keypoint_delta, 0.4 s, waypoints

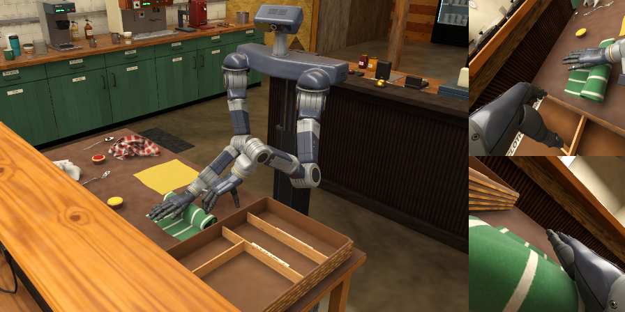R -234 965 1354, -34 88 -33, -63 -47 -62, 30, tips 56 104 75, 27 144 97, 4 153 102, -17 145 98, -40 123 85. L -39 792 1219, 0 100 0, 99 0 16, 94, tips 15 8 124, 21 -102 126, 4 -101 126, -13 -102 122, -27 -97 106. Base. Camera 964, 0 44 90, 100 0 0

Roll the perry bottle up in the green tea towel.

R502487503497499496503503502t499500500i500499500m500500500r500500500l500500500 L500500500495500500504500502t500500500i500500500m500500500r500500500l499497498 B500500500
